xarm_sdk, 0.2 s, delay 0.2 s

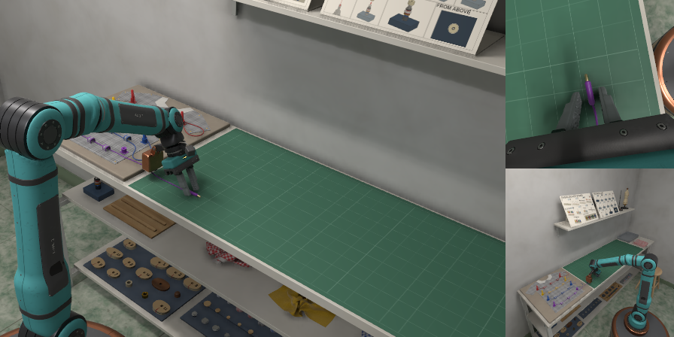R 591 135 17, 11 -41 -91, -97 -25 0, 30. Base. Camera -240 -1155 1054, 54 65 -53, 78 -62 4
arm.set_servo_cartesian([590.9, 135.3, 16.7, 179.9, -25.1, -75.2])
arm.set_gripper_position(229)
base.move(0.0, 0.0, 0.0)

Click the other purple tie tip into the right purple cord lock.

arm.set_servo_cartesian([590.7, 134.9, 14.0, 179.9, -25.1, -75.2])
arm.set_gripper_position(0)
base.move(0.0, -0.2, 0.0)
